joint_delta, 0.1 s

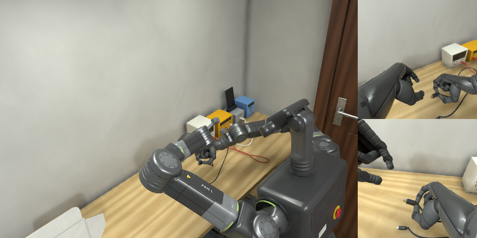R joints 83 50 -80 114 62 -42 84, 511 -45 91, -7 69 -72, 100 7 -3, 0, tips 18 36 107, 21 54 109, 6 45 63, -10 42 56, -22 42 51. L joints 137 28 -115 115 70 -53 108, 508 8 209, 14 -35 -92, -99 -5 -13, 14, tips 15 -27 124, 15 -68 125, 6 -43 74, -10 -40 66, -22 -39 60. Torso joints 209. Base. Camera -257 757 1012, 64 -57 -52, -70 -71 -7

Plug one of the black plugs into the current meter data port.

R458549528515475561559500t501508496i500492495m500500500r500500500l500500500 L471412507462463482577501t500501500i499500500m500500500r500500500l500500500 T499
